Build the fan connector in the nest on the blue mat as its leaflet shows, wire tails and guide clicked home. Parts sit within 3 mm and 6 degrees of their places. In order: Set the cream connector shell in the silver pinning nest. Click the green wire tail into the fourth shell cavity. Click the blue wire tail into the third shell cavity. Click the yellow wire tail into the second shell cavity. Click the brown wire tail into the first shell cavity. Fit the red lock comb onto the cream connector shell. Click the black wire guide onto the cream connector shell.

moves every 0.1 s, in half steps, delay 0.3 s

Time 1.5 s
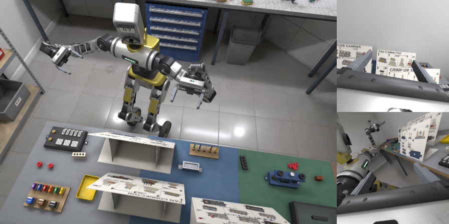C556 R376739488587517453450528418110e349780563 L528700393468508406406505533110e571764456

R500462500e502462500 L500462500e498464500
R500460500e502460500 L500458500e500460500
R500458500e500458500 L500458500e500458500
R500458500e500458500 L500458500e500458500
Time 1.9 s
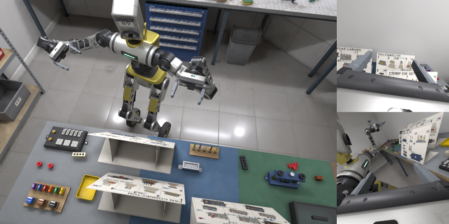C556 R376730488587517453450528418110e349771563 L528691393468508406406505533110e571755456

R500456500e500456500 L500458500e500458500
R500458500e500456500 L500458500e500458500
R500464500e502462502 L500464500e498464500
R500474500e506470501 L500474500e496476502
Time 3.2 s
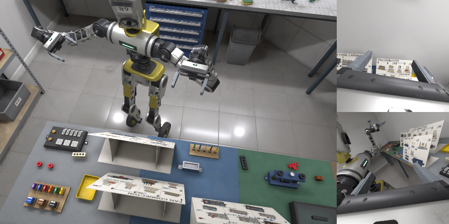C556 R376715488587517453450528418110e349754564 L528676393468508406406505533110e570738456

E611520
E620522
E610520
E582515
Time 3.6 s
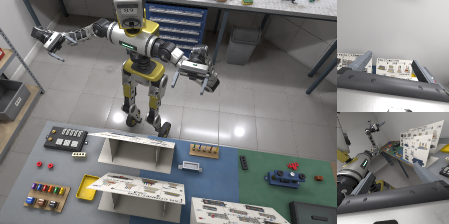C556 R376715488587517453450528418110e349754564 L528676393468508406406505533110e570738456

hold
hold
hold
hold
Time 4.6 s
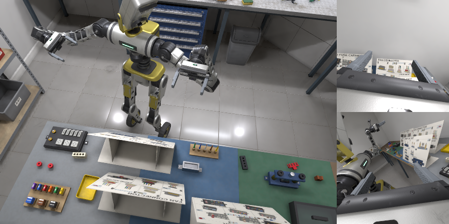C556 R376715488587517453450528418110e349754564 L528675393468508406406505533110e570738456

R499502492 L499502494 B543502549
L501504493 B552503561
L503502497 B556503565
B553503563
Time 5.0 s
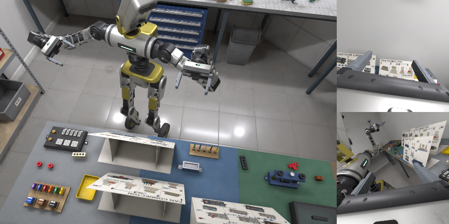C556 R376714471590517460457528414110e343754544 L535675390476507403403505524110e572738456

B546502555
B534502541
L500498503 B519501523
R499498506
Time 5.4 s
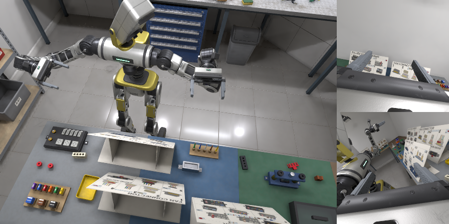C556 R380715434596517478474529408110e334753500 L551676383494508400400505506110e575739456

L498498504
hold
R500500500
hold
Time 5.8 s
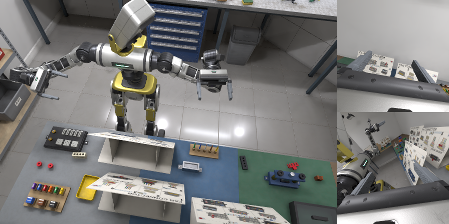C556 R382715427597517482478528407110e333753490 L555675382498508400400505502110e576738456

hold
hold
hold
R505512489500496507489
R508526477501492514500
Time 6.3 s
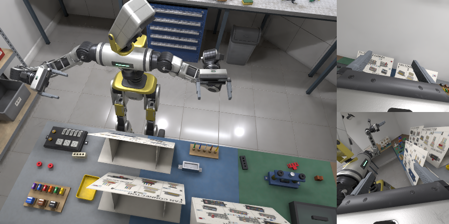C556 R382714427597517481477528407110e333753491 L555676383498508400400505502110e576738456

R514542458501492522500
R517558445501494529500
R518570437502494533500
R518576430502496536500
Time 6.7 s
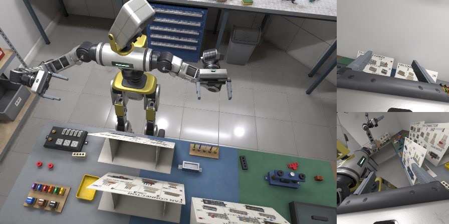C556 R383720422596526486479527406099e331749488 L555676383498508400400505502110e576738456

R517578428502496536500
R516580431500494537500
R513582433500492537500
R513580436500490537500
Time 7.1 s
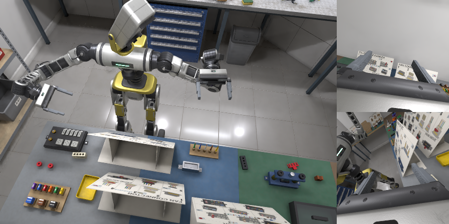C556 R387733410588546490477523405099e330745479 L555676383498508400400505502110e576738456

R509576441499486536500
R507574445496482532500
R505570449497478530500
R504566455496476528500
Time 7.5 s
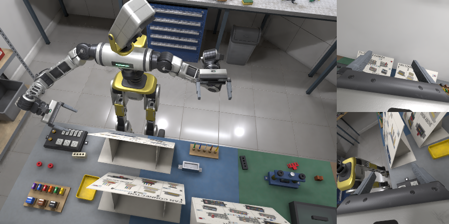C556 R389750396573568496479517404099e335746463 L555676383498508400400505502110e576738456

R502560462496474525500e526484454
R500556466495472524500
R498550470494470519500
R500546473495466516500
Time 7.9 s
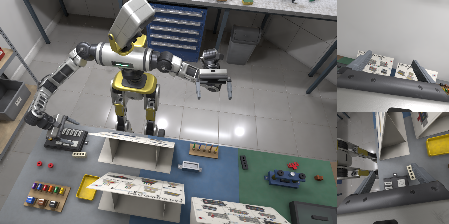C556 R391765386557582505492511401099e342746450 L555676383498508400400505502110e576738456

R498540477493466515500
R497536480492466513500
R498532484493466510500
R497530485493464508500
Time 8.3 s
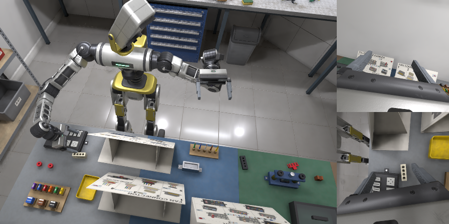C556 R390775380543589514515508401099e349743441 L555676383498508400400505502110e576738456

R496528488495464506500
R496524488495464506500
R497522490494464505500
R497520490495462504500
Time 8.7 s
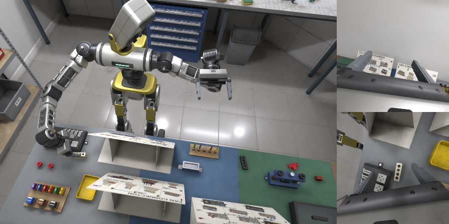C556 R389782376533592520539506408099e354742436 L555676383498508400400505502110e576738456

R496518491495462504500
R495516494496464501500
R496516495496464501500
R496514495496464501500
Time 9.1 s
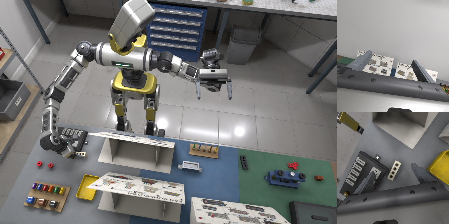C556 R389787374524594524563504422099e359740432 L555676383498508400400505502110e576738456

R496512495496462501500
R496510495496462501500
R495508496496464501500
R496508498496464501500
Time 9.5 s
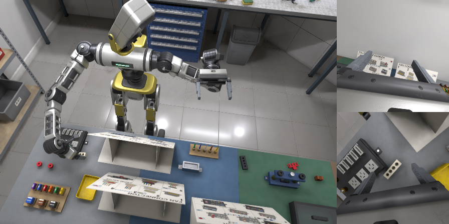C556 R388790373516595526581502442099e362739429 L555676383498508400400505502110e576738456

R497508500496462501500
R499506498497462500500
R498504497496464501500
R496504498494466499500
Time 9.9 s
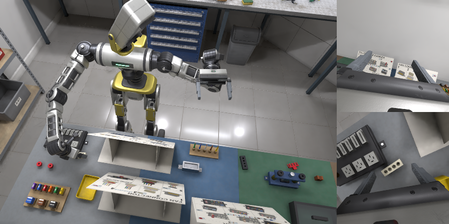C556 R387792372508596527594501466099e364738428 L555676383498508400400505502110e576738456

R497504500494472499500
R497502500494480499500
R500502500496488501500
hold
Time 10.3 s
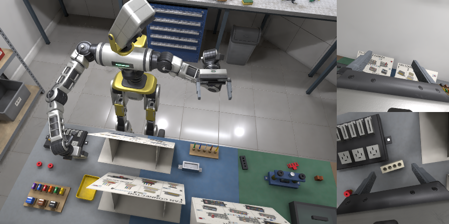C556 R387793372502597525600500492099e365738427 L555676383498508400400505502110e576738456

hold
hold
R500512503
R499528508
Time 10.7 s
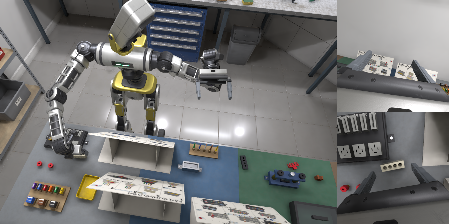C556 R386793372500597523600500499099e363738428 L555676383498508400400505502110e576738456

R498544511
R500548510
R500536507
R500520503
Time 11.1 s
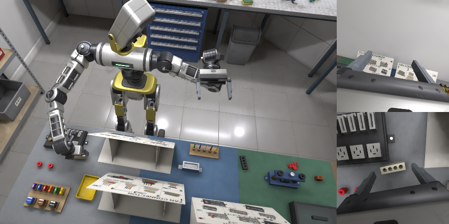C556 R386797373500597523600500499099e363739429 L555676383498508400400505502110e576738456

hold
hold
hold
R502500499499500498460
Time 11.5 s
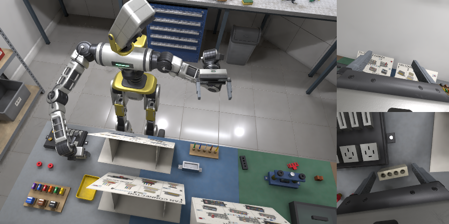C556 R386804374500597523600500499099e363742430 L555676383498508400400505502110e576738456

R500500500499500498460
R500500500500500500460
R500500500500500500490
R500500500500500500490
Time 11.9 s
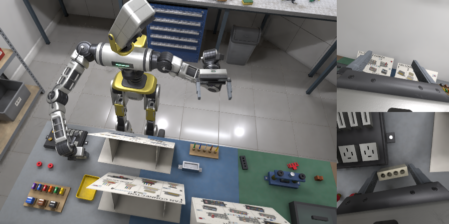C556 R386804374500598522600500499074e363743430 L555676383498508400400505502110e576738456

R500500500500500500490
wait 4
E492500
E469503
E436506
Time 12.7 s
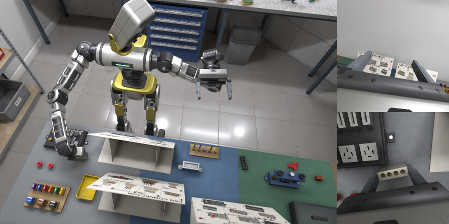C556 R386804374500597522600500499074e363743430 L555676383498508400400505502110e576738456

E403509
E380512
E372512
E381512
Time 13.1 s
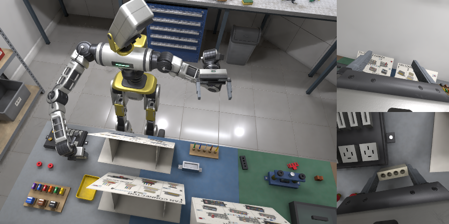C556 R386804374500597522600500499074e363743430 L555676383498508400400505502110e576738456

E406509
E442506
hold
hold
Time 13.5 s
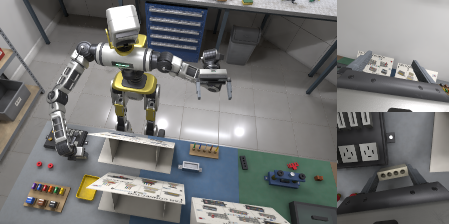C556 R386804374500597522600500499074e363743430 L555676383498508400400505502110e576738456

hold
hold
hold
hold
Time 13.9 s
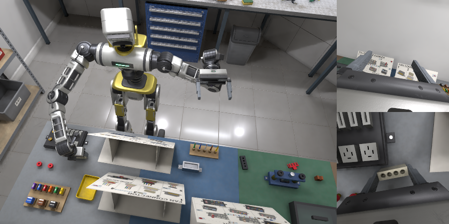C556 R386804374500597522600500499074e363743430 L555676383498508400400505502110e576738456

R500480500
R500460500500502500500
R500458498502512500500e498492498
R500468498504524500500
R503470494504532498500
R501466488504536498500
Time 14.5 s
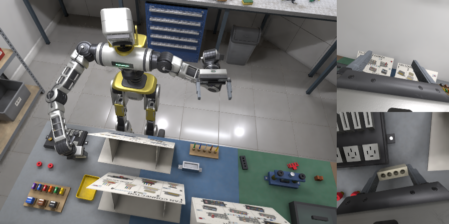C556 R386800374500598522600500498074e362741430 L555676383498508400400505502110e576738456

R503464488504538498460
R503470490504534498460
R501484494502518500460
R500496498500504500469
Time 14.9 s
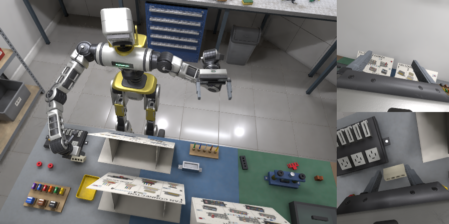C556 R387793373506597524597500477064e363739429 L555676383498507400400505502110e576738456

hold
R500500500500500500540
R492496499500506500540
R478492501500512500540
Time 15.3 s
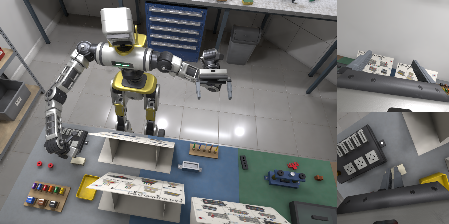C556 R387789371510596525593500462000e363738428 L555676383498508400400505502110e576738456

R451484504498522502540
R425476507496530502540
R408472511496536502518
R402472514498536502500
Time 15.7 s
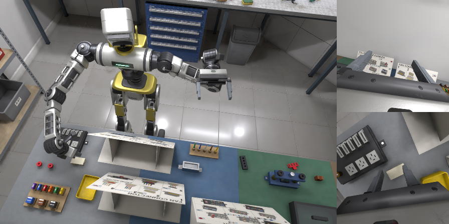C556 R385788371511596524591500459052e362737428 L555676383498508400400505502110e576738456

R399474518498536504500
R397474520498536504500
R398476524498536504500
R402478527498538504500
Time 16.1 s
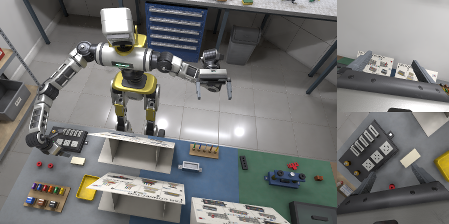C556 R364782374515597518576500435098e349734437 L555675383498507400400505502110e576738456

R406482529498538504500
R410484531498536504500
R411486534498536504500
R415486534500538504500
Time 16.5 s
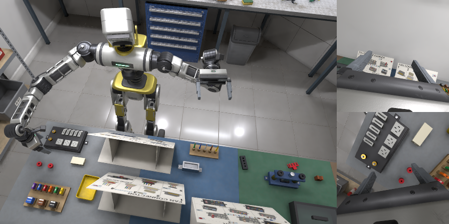C556 R343777379517598511556500417098e340731446 L555676383498507400400505502110e576738456

R419488537500538504500
R423490539500536502500
R427494542500536502500
R429494540500538502500
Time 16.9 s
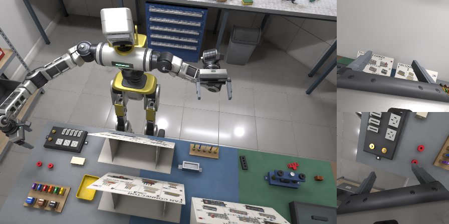C556 R327774386517598506534500406098e335729452 L555676383498507400400505502110e576738456

R432494542500538502500
R436496545500536502500
R440498545500536502500
R442498543500538500500
